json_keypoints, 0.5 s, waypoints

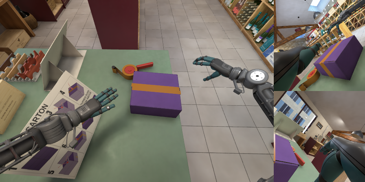R 480 -535 198, 57 24 -78, 72 31 62, 96, tips 15 -12 123, 21 106 124, 4 106 126, -13 107 122. L 499 8 164, 20 -47 -86, -28 81 -51, 28, tips 56 -104 75, 26 -141 100, 4 -153 102, -18 -145 97. Base. Head -25 58. Camera 222 -29 708, 48 -22 -85, -42 -91 0
{"right": {"points": [411.6, -563.8, 291.7, 438.8, -552.8, 161.7, 522.0, -516.4, 233.9], "thumb": [14.7, -11.9, 122.9], "index": [21.0, 105.9, 124.2], "middle": [4.4, 106.3, 125.6], "ring": [-12.6, 106.8, 121.5]}, "left": {"points": [475.1, 65.3, 267.3, 492.1, 27.9, 152.0, 505.5, -11.3, 176.8], "thumb": [55.8, -103.7, 74.7], "index": [26.2, -141.0, 100.2], "middle": [4.2, -152.9, 102.0], "ring": [-18.1, -145.1, 97.4]}, "base": [0.0, 0.0, 0.000], "head": [-0.435, 1.013]}

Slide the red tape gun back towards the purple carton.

{"right": {"points": [405.5, -567.7, 291.5, 432.6, -556.3, 161.5, 515.7, -519.8, 233.8], "thumb": [15.2, -11.9, 123.3], "index": [21.0, 105.7, 123.9], "middle": [4.5, 106.5, 125.6], "ring": [-12.5, 106.0, 121.6]}, "left": {"points": [475.2, 64.7, 267.6, 492.1, 28.3, 151.9, 505.9, -11.7, 176.9], "thumb": [55.4, -103.6, 75.5], "index": [26.5, -143.9, 95.9], "middle": [4.2, -153.0, 101.9], "ring": [-18.1, -145.5, 96.9]}, "base": [-0.1, 0.0, 0.000]}
